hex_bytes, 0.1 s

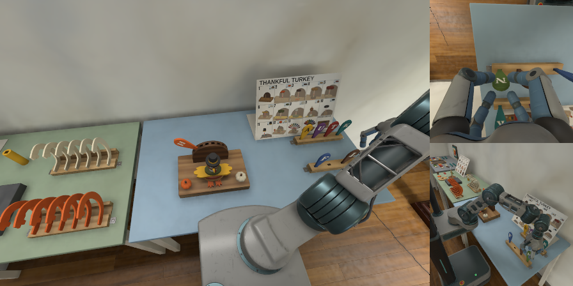R 660 611 413, -6 100 -1, -80 -4 60, 42, tips 0 -30 157, 31 0 157, 0 31 157, -30 0 157. Base. Head -7 54. Camera 742, 0 81 59, 100 0 0

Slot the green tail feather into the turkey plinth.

7F17F88827EB8177FFBCE800800800800800800800800800800800800800800800800800
